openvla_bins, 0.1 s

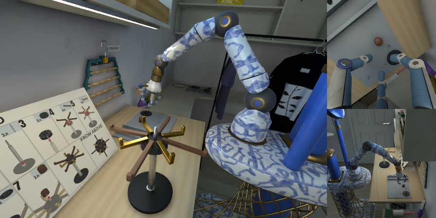R -84 -32 887, -29 83 47, -10 -52 85, 47, tips 0 -32 146, 27 16 146, -27 16 146. Base. Camera 1316, 9 -91 -41

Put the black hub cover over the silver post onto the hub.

123 126 146 124 134 120 85 128 128 128 128 128 128 128 128 128 128 128 128
